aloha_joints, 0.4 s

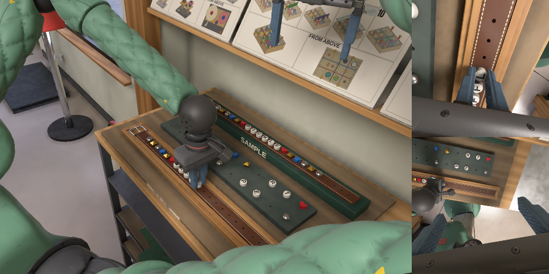R joints 4 134 29 106 142 -101 32, 509 -389 460, 0 0 -100, 0 -100 0, 110. L joints 127 8 -110 118 -62 63 -17, 495 -178 52, 0 0 -100, -91 40 0, 17. Torso joints 490. Camera -80 -501 683, 71 37 -59, 47 -88 1
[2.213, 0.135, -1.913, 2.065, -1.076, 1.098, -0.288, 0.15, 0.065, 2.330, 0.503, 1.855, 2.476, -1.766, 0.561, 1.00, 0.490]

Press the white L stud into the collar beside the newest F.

[2.203, 0.128, -1.923, 2.066, -1.091, 1.087, -0.280, 0.00, 0.063, 2.330, 0.503, 1.854, 2.475, -1.766, 0.560, 1.00, 0.490]
